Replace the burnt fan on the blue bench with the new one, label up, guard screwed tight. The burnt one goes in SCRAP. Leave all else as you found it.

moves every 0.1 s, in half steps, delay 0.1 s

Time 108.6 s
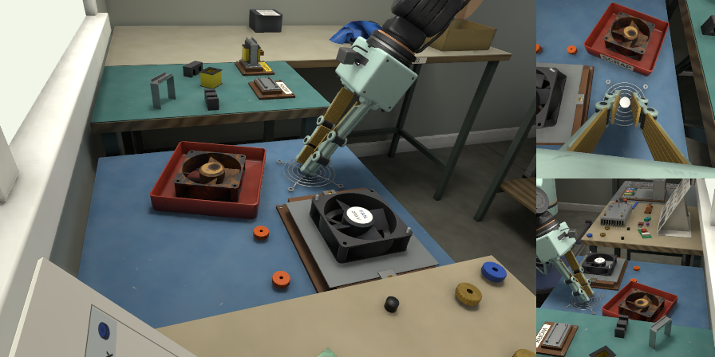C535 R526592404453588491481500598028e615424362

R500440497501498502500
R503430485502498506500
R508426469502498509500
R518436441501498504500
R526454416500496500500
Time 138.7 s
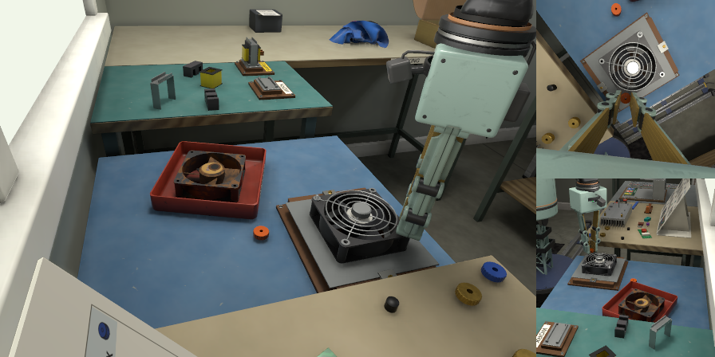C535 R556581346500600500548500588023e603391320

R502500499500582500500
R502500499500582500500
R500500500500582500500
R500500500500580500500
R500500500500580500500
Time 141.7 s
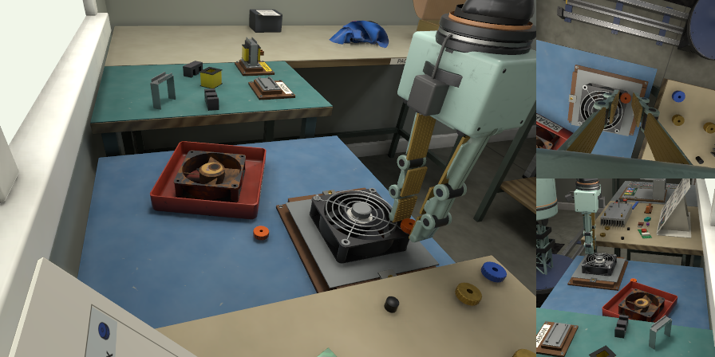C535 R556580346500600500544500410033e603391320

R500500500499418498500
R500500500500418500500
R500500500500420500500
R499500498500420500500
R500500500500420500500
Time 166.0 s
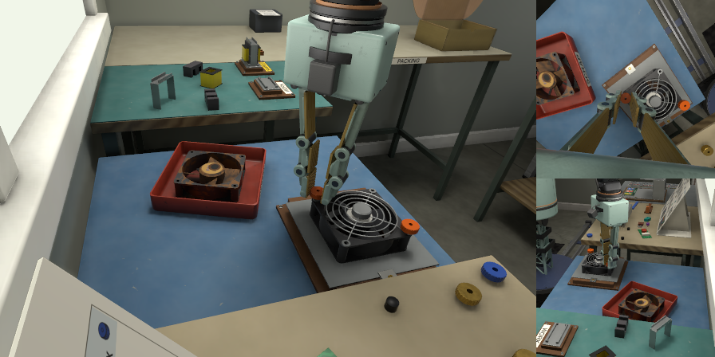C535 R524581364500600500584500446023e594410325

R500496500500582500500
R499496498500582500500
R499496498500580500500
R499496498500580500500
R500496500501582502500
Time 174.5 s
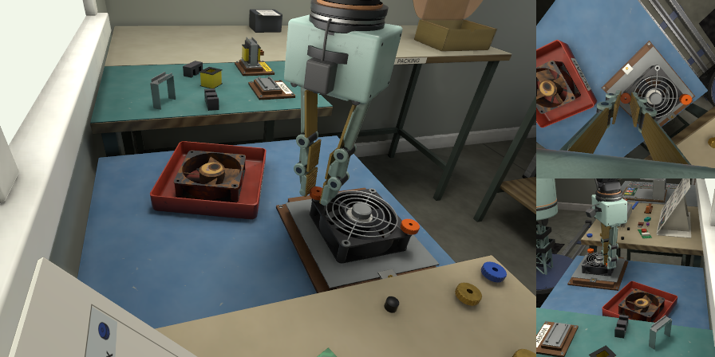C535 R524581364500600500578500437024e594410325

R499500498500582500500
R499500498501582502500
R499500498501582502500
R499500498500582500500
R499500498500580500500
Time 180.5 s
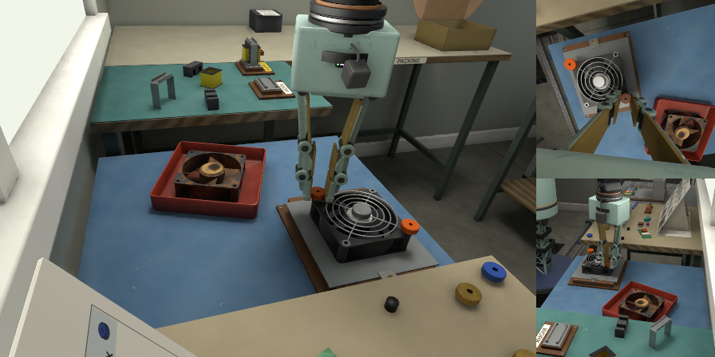C535 R524581364501600500401501514023e594410324

R499500498498584501500
R499500498498584501500
R499500498500582500500
R499500498500582500500
R499500498501582502500
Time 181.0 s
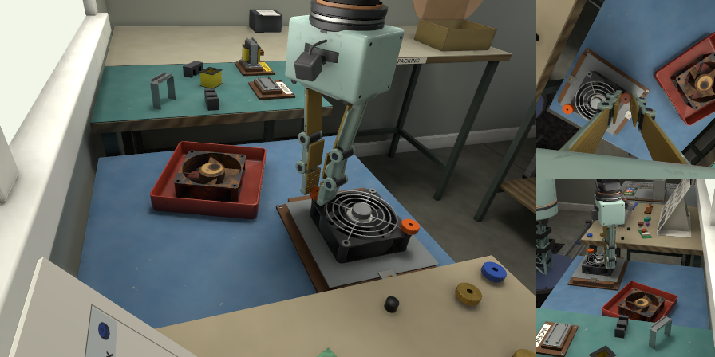C535 R524581364501600500438500579023e594410325

R499500498500584503500
R499500498500584500500
R499500498500582500500
R499500498500582500500
R499500498498582501500
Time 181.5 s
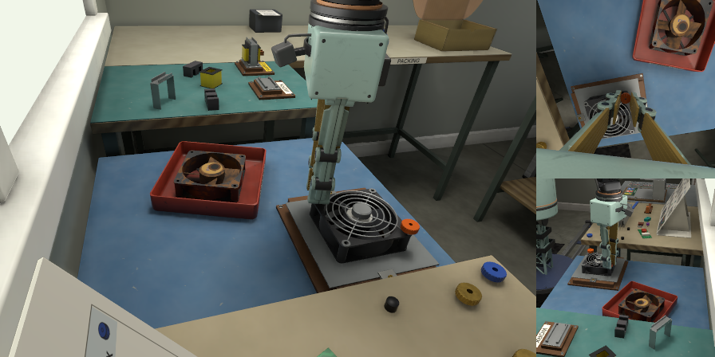C535 R524581364501600500510500599023e594410324

R499500498500582500500
R499500498500582500500
R499500498500582500500
R499500498500582503500
R499500498501582502500
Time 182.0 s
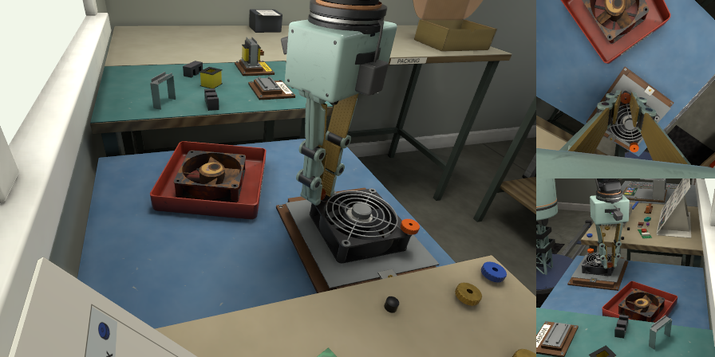C535 R524581364501600500581499558023e594410324

R499500498500582500500
R499500498498582501500
R499500498498582501500
R499500498498582501500
R499500498500582500500
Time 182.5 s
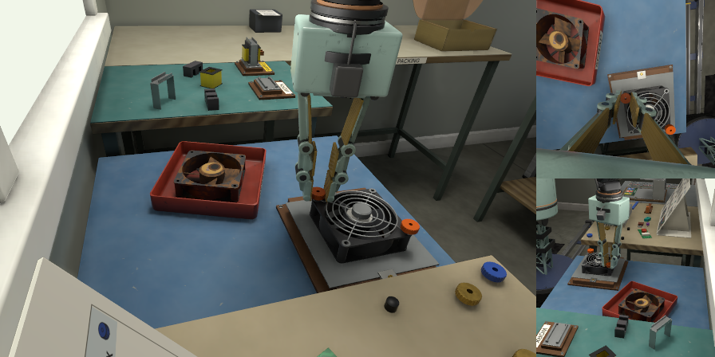C535 R524581364500600500600500493023e594410324

R499500498500582500500
R499500498501582502500
R499500498500582503500
R499500498498582501500
R499500498498582501500
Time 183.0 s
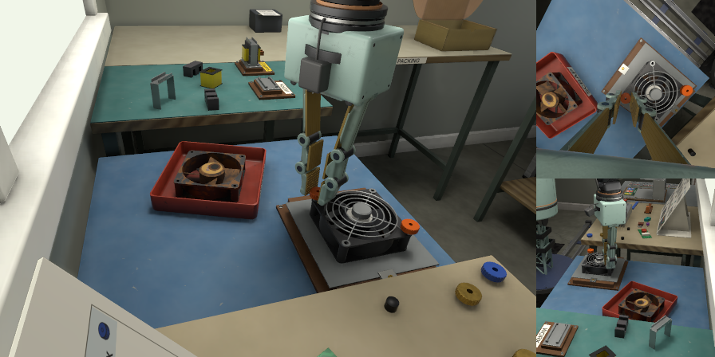C535 R524581364500600500567500426023e594410324

R499500498500582500500
R499500498500582500500
R499500498501580502500
R499500498501582502500
R499500498500568500500
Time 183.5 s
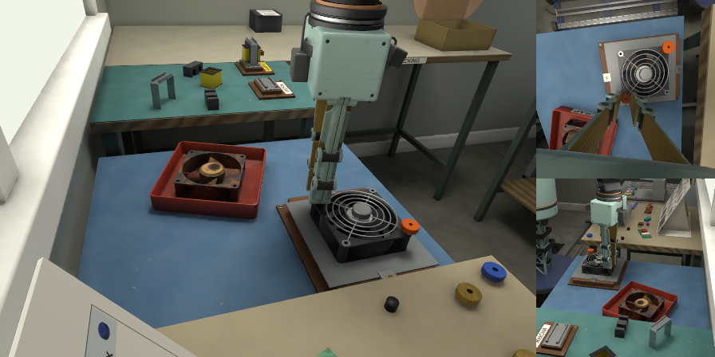C535 R524581364501600500497500400023e594410325

R499500498500536500500
hold
hold
R499500498500498500510
R499498498500490500500
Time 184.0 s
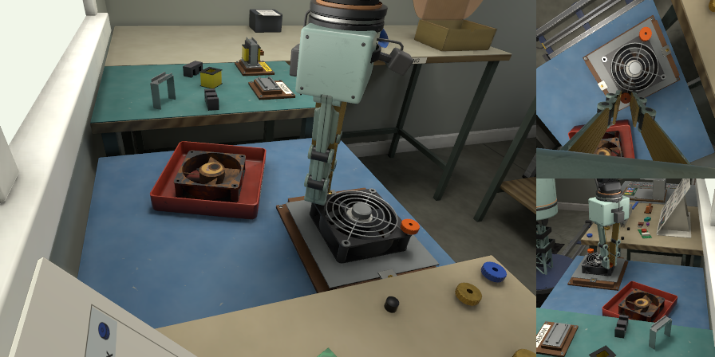C535 R524581364501600500466500406023e594410325

R499498498498462501500
R500498500498434501500
R501500502500420500500
R500500500500418500500
R500500500500420500500
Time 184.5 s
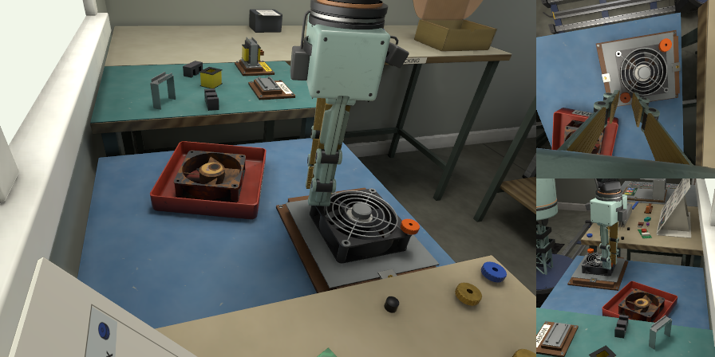C535 R524580364500600500508500400033e594410325

R500500500500420500500
R500500500500418500500
R500500500500418500500
R500500500500420500500
R500500500500420500500
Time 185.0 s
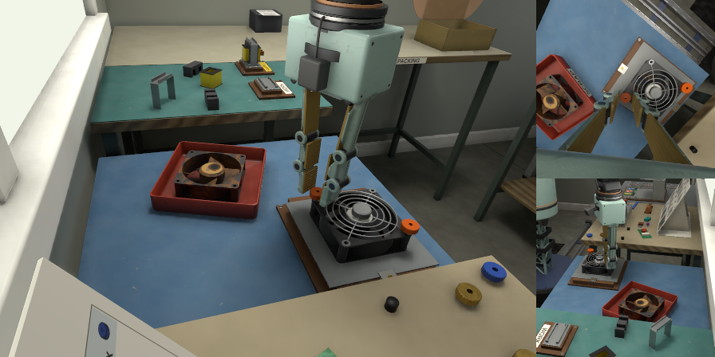C535 R524580364500600500575500434033e594409324

R500500500500420500500
R500500500500418500500
R500500500500418500500
R500500500500420500500
R500500500500420500500
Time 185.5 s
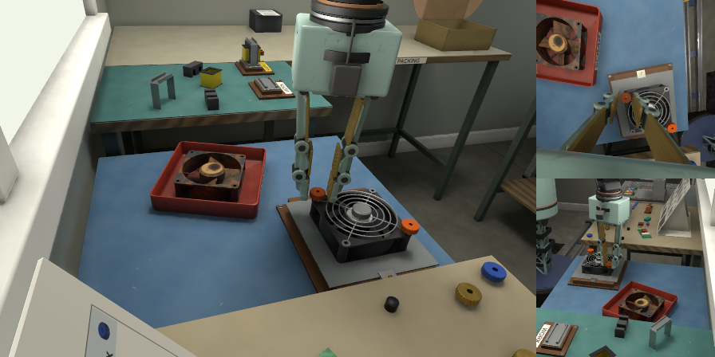C535 R524580364500600500599500512033e594409324

R500500500500418500500
R500500500500418500500
R500500500500420500500
R500500500500420500500
R500500500500420500500
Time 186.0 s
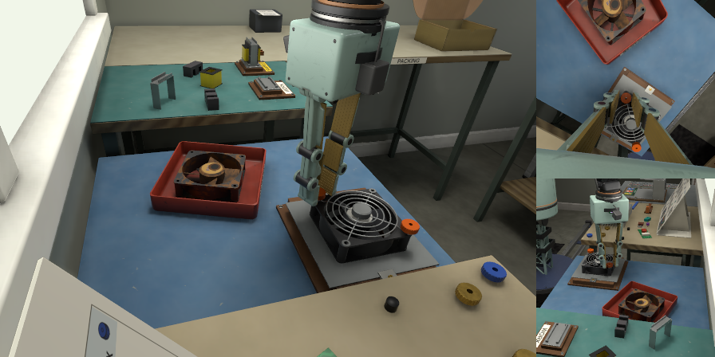C535 R524580364500600500569500573033e594409324

R500500500500418500500
R500500500500418500500
R500500500500418500500
R500500500500420500500
R500500500502420499500
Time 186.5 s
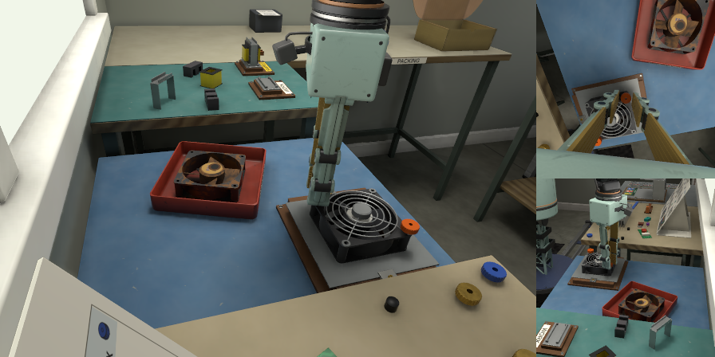C535 R524580364500600500498500600033e594409325

R500500500502420499500
R500500500500420500500
R500500500500418500500
R500500500500418500500
R500500500500420500500
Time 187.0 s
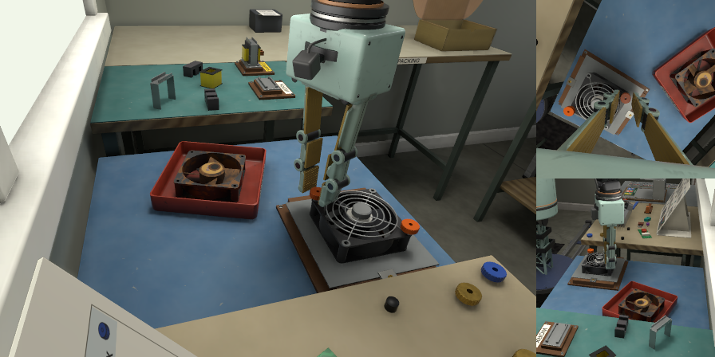C535 R524580364500600500430500571033e594409324

R500500500500420500500
R500500500500420500500
R500502500500420500500
R500502500500420500500
R500500500500418500500
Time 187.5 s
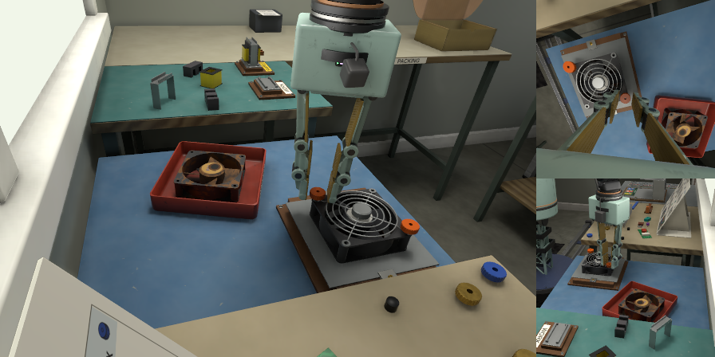C535 R524581364500600500400500503033e594409324

R500500500500418500500
R500500500500420500500
R500502500500420500486
R500502500500444500500
R500502500500482500500
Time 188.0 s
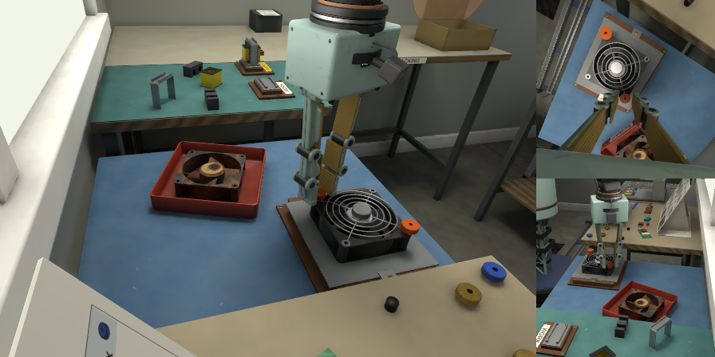C535 R524581364500600500426500432033e594409324

R499500498500524500500
R499500498500558500500
R499500498500578500500
R499500498500584500500
R499500498500584500500
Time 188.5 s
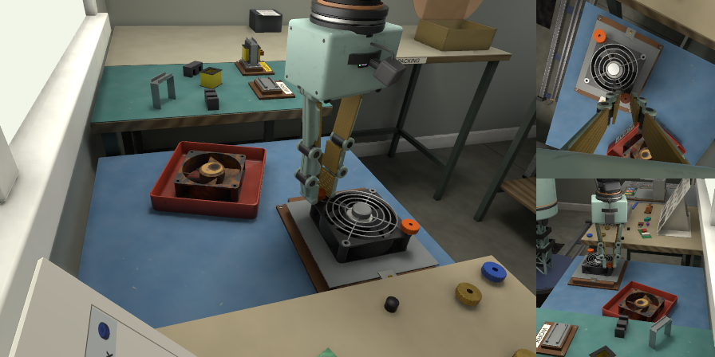C535 R524581364500600500412500453024e594410324

R499500498500582500500
R499500498500582500500
R499500498500582500500
R499500498500584500500
R499500498500584500500
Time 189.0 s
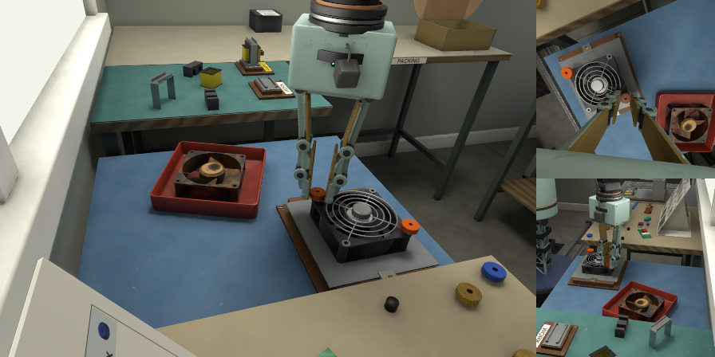C535 R524581364501600500406500535024e594410324

R499500498500584500500
R499500498501584502500
R499500498501582502500
R499500498500582503500
R499500498498584501500
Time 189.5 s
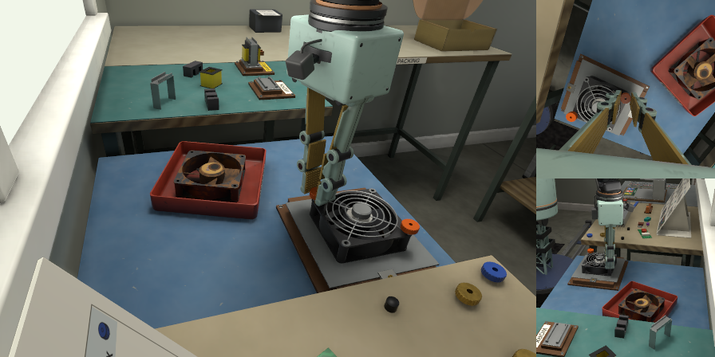C535 R524581364501600501450500587024e594410324

R499500498500584500500
R499500498500584500500
R499500498501584502500
R499500498500584503500
R499500498500582500500
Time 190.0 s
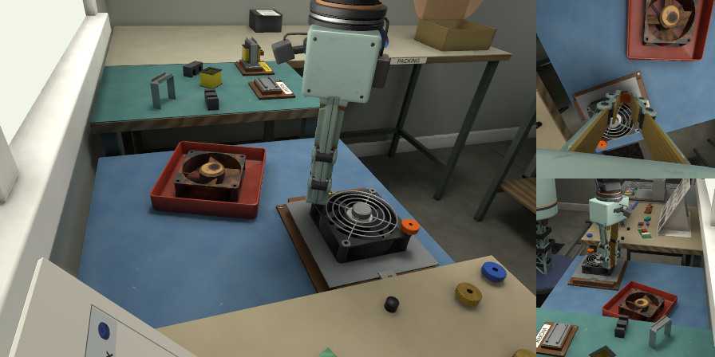C535 R524581364500600500525500597024e594410324

R499500498500582500500
R499500498500582500500
R499500498498584501500
R499500498498584501500
R499500498498582501500
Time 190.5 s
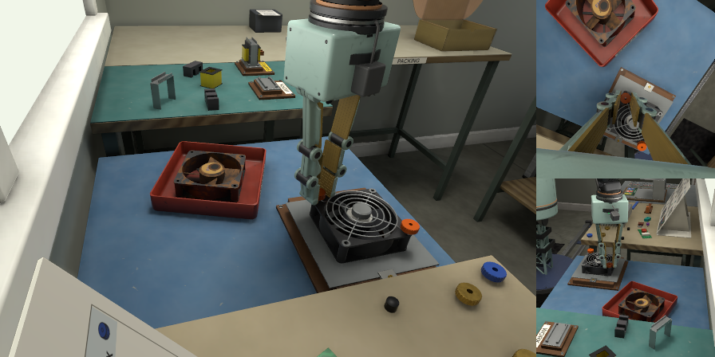C535 R524581364501600500589499545024e594410325

R499500498501582502500
R499500498501582502500
R499500498498582501500
R499500498498584501500
R499500498500584503500
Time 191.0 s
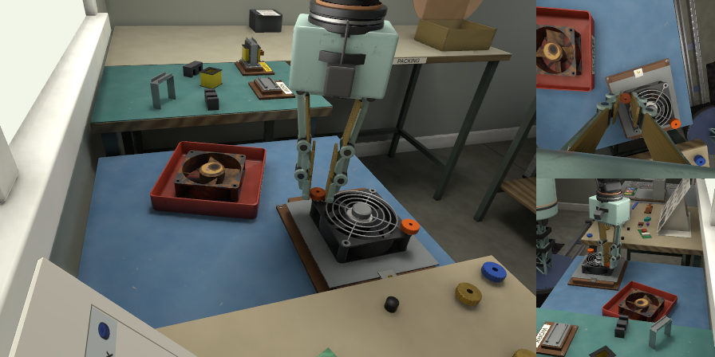C535 R524581364501600500598499479024e594410324

R499500498501582502500
R499500498500582500500
R499500498498582501500
R499500498498582501500
R499500498500582500500
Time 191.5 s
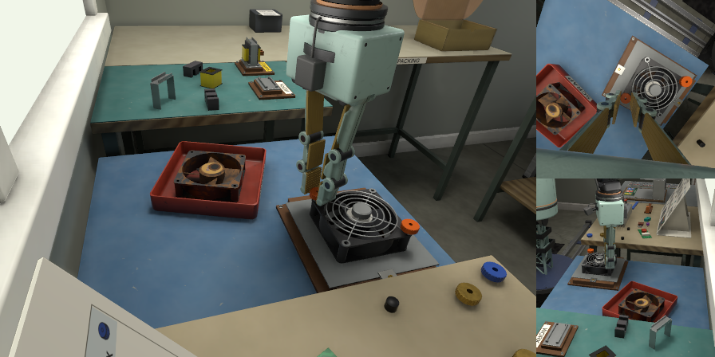C535 R524581364500600500549500413024e594410325

R499500498500584500500
R499500498500584500500
R499500498500582503500
R499500498501566502500
R499500498500534500500
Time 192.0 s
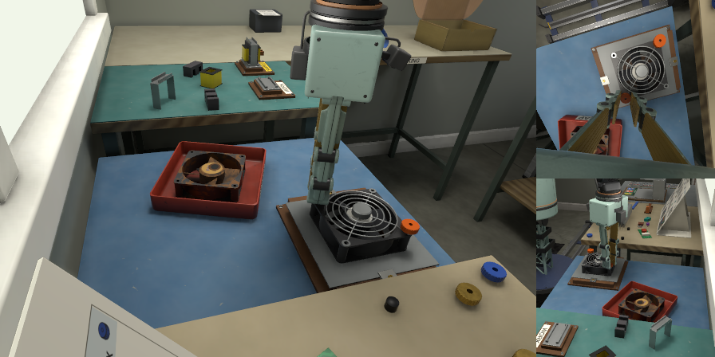C535 R524581364500600500481500402024e594410325

R499500498500510500500
hold
hold
R499500498500498500510
R499498498500490500508
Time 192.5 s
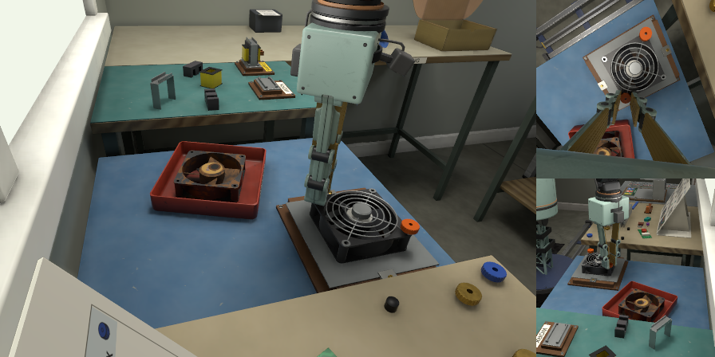C535 R524581364500600500467500406024e594410325

R499498498500462500500
R500498500500434500500
R500500500500420500500
R500500500500416500500
R500500500500416500500
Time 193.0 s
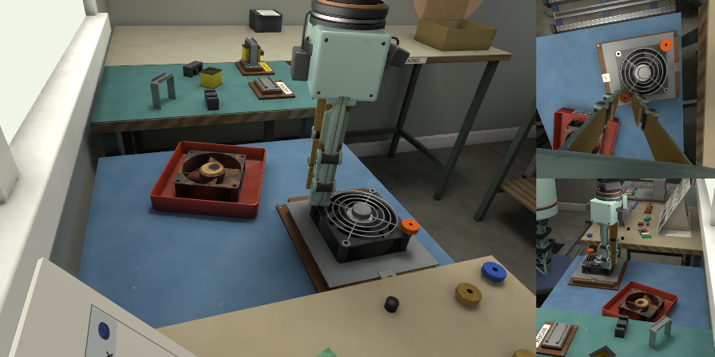C535 R524580363500600500516500401032e594409324

R500500500500418500500
R500500500500418500500
R500500500500418500500
R500500500500418500500
R500500500499418498500
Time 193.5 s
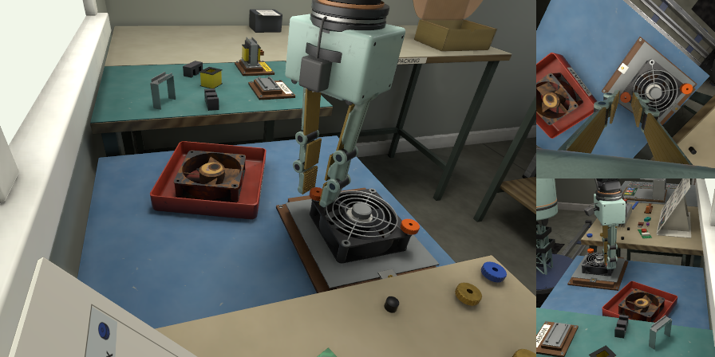C535 R524580363500600500576500435032e594409324

R500502500499418498500
R500502500500416500500
R500500500500416500500
R500502500500418500500
R500502500500436500482
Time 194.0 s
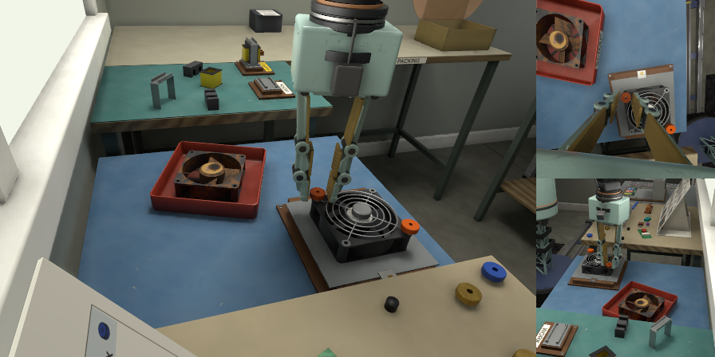C535 R524581363500600500599500516032e594410324

R500500500500470500500
R498500501500510500500
R498500501500548500500
R498500501501572502500
R498500501501582502500
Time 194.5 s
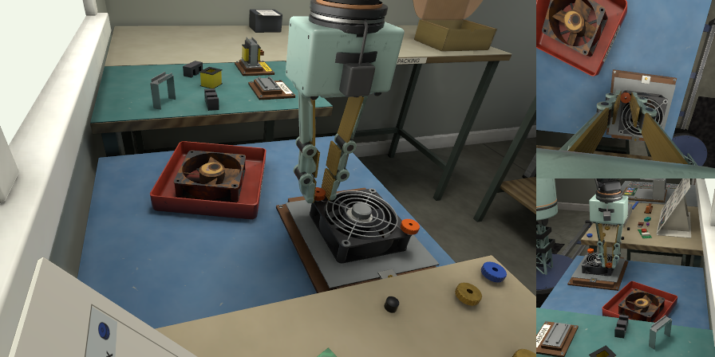C535 R524581364501600500598499522024e594410325

R498500501500584500500
R499500498500582500500
R499500498500580500500
R499500498501582502500
R500500500498582501500
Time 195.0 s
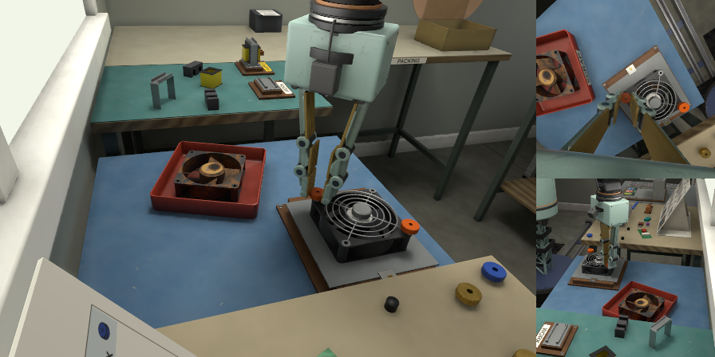C535 R524581364501600500586500449023e594410324

R500500500498582501500
R500500500500578500500
R499500498500550500500
R499500498500520500500
R500500500500506500500
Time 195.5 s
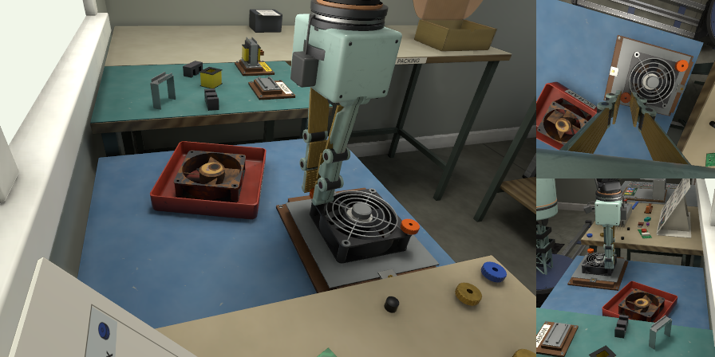C535 R524581364500600500538500407023e594410325

hold
hold
R502500499500504500518
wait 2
R500500500
hold
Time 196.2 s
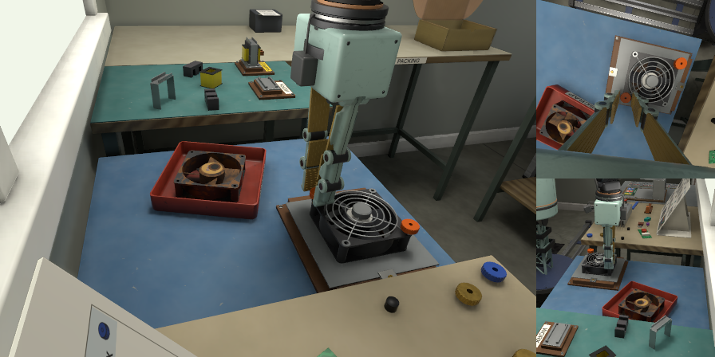C535 R524581364500600500535500407037e594409325

R500502500500500500500
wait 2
R500486500
R502470499501498502540
R507452496505488506540
R516442491509478511540
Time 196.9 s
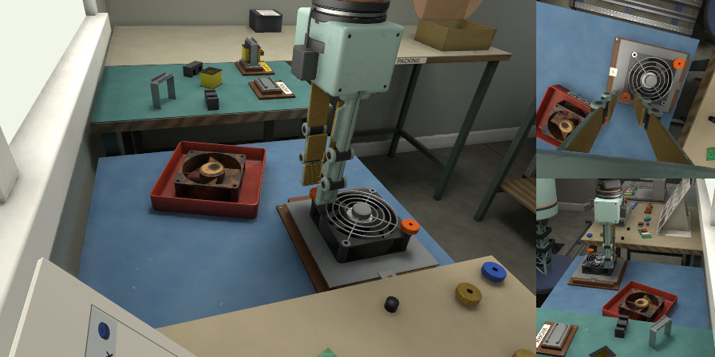C535 R524578363500600500536500407041e595407324

R526428484513466515540
R533420480517456520536
R534422482518456519500
R531430484517460514500
R521450488512470508500
